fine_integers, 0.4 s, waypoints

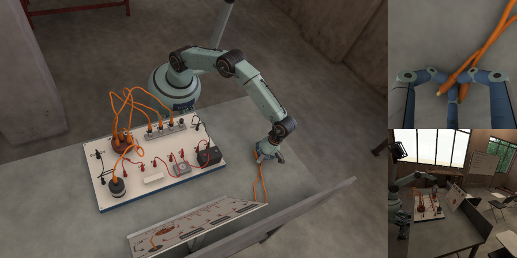R 593 142 -1, -3 -8 -100, -53 -84 8, 18, tips 0 -17 131, 15 9 130, -14 8 130. Base. Camera 1004 -530 1047, -52 33 -79, 43 90 10
59298,14176,-108,29375,-8501,-160,1765,0,-1736,13065,1470,875,12976,-1357,848,12994,0,0,0

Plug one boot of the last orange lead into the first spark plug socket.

59292,14184,-152,29386,-8537,-237,110,0,-1482,12983,1036,574,12883,-1037,642,12892,-6,-15,0
